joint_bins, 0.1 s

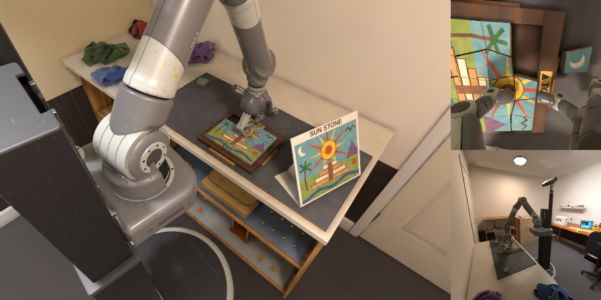R joints -12 35 -2 116 -4 30 -9, 546 90 844, 5 1 -100, 99 15 5, 38, tips 0 -32 158, 30 116 164, 0 29 160, -30 118 163. Torso joints 764. Base. Camera -64 -411 1570, 46 49 -74, 75 -66 3

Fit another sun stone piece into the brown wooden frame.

121 125 124 126 127 135 136 72 128 127 128 128 129 127 128 129 128 128 129 127 128 128 128 128
